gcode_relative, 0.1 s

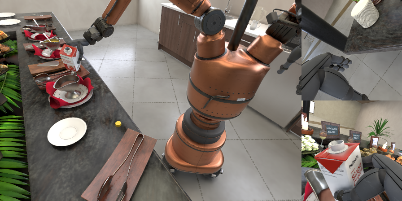R 212 -790 207, 56 -16 -81, 6 -97 24, 50, tips 13 8 104, 18 71 105, 3 71 105, -11 71 102. L 471 -31 358, 0 0 -100, -100 0 0, 81, tips 13 10 103, 18 -89 104, 3 -89 105, -11 -90 102. Camera 860 -376 564, -76 -3 -65, -10 99 6

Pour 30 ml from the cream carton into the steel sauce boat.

T1 G91 G1 X10.8 Y18.0 Z-3.7 A1.5 B-3.2 C-1.2 S35.9
